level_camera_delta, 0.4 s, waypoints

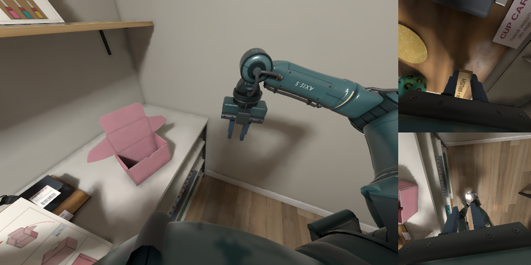R 120 291 318, -1 100 0, 97 1 -23, 27. L -634 546 60, -10 95 -30, 94 -1 -33, 29. Base. Head -15 41. Camera 1422, 0 66 75, 100 0 0

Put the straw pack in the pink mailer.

R500500500 L553409592517517491479 B500500500 E500500
